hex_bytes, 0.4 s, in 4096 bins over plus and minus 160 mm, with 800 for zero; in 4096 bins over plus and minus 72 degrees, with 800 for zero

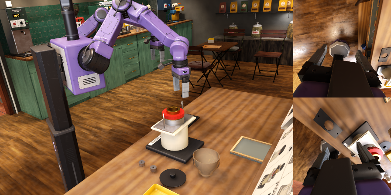R 127 418 1067, 0 100 0, 29 0 -96, 90. L 43 379 1589, 0 100 0, 52 0 -85, 94. Base. Camera 633, -3 38 93, 100 8 0

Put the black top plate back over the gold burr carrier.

96E660C258047F463103C800800800800800800000800800800
